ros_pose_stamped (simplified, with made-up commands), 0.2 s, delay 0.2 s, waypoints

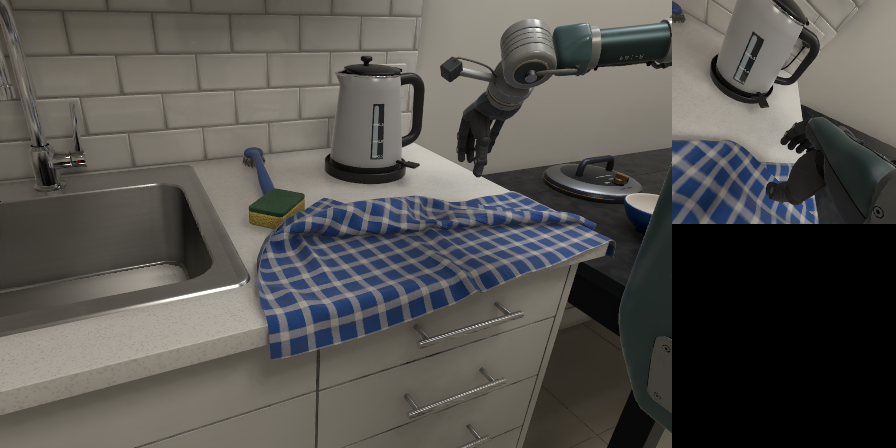R 594 -182 91, 0 0 -100, 93 -37 0, 60, tips 15 9 125, 21 84 125, 4 84 125, -13 85 121, -27 86 109. Camera -32 381 354, 81 -39 -44, -41 -91 3
pose: {position: {x: 0.5937, y: -0.1817, z: 0.0909}, orientation: {x: -0.828, y: -0.561, z: -0.002, w: 0.001}}
gripper: {position: 0.0599}
thumb: {thumb_x: 0.0150, thumb_y: 0.0093, thumb_z: 0.1246}
index: {index_x: 0.0210, index_y: 0.0842, index_z: 0.1254}
middle: {middle_x: 0.0037, middle_y: 0.0842, middle_z: 0.1253}
ring: {ring_x: -0.0125, ring_y: 0.0847, ring_z: 0.1213}
little: {little_x: -0.0272, little_y: 0.0862, little_z: 0.1091}

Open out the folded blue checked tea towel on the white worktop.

pose: {position: {x: 0.5118, y: -0.2807, z: 0.0856}, orientation: {x: -0.801, y: -0.599, z: -0.004, w: 0.000}}
gripper: {position: 0.0604}
thumb: {thumb_x: 0.0151, thumb_y: 0.0091, thumb_z: 0.1245}
index: {index_x: 0.0209, index_y: 0.0846, index_z: 0.1254}
middle: {middle_x: 0.0037, middle_y: 0.0845, middle_z: 0.1254}
ring: {ring_x: -0.0125, ring_y: 0.0850, ring_z: 0.1213}
little: {little_x: -0.0272, little_y: 0.0871, little_z: 0.1091}
